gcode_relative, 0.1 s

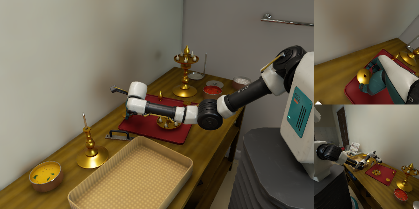R 610 -453 62, 28 0 -96, 2 -100 0, 31, tips 15 15 124, 15 78 125, 6 45 63, -10 42 56, -22 42 51. Base. Camera 423 505 728, 4 -84 -54, -100 -3 -2

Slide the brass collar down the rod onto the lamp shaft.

G91 G1 X7.0 Y15.2 Z14.7 A-0.2 B-0.2 C2.8 S15.6
M100 (ring) -0.9 0.7 -0.8
